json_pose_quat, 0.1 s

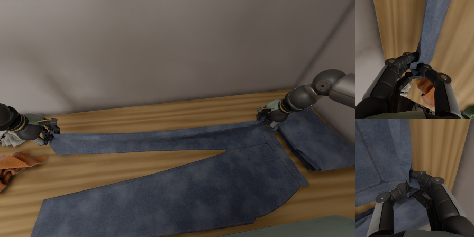R 553 -483 880, 38 1 -92, 92 -1 38, 1, tips 0 -13 142, 23 -3 144, 0 5 148, -23 -11 141. L 579 437 920, 39 0 -92, -92 1 -39, 1, tips 0 11 144, 23 3 144, 0 -8 147, -23 7 141. Base. Head -9 49. Camera 133 -12 1443, 65 -10 -75, -15 -99 0
{"right": {"position": [0.553, -0.483, 0.880], "rotation": [0.135, 0.697, 0.691, 0.140], "gripper": 0.001, "thumb": [0.000, -0.013, 0.142], "index": [0.023, -0.003, 0.144], "middle": [0.000, 0.005, 0.148], "ring": [-0.023, -0.011, 0.141]}, "left": {"position": [0.579, 0.437, 0.920], "rotation": [0.139, -0.691, 0.695, -0.140], "gripper": 0.001, "thumb": [0.000, 0.011, 0.144], "index": [0.023, 0.003, 0.144], "middle": [0.000, -0.008, 0.147], "ring": [-0.023, 0.007, 0.141]}, "base": [0.000, 0.000, 0.000], "head": [-0.152, 0.850]}

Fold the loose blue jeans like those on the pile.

{"right": {"position": [0.554, -0.485, 0.880], "rotation": [0.135, 0.697, 0.690, 0.139], "gripper": 0.000, "thumb": [0.000, 0.013, 0.127], "index": [0.023, -0.014, 0.137], "middle": [0.000, -0.016, 0.137], "ring": [-0.023, -0.017, 0.137]}, "left": {"position": [0.580, 0.439, 0.920], "rotation": [0.140, -0.691, 0.695, -0.140], "gripper": 0.000, "thumb": [0.000, -0.020, 0.124], "index": [0.023, 0.014, 0.137], "middle": [0.000, 0.014, 0.137], "ring": [-0.023, 0.012, 0.138]}, "base": [-0.020, 0.000, 0.000], "head": [-0.153, 0.849]}
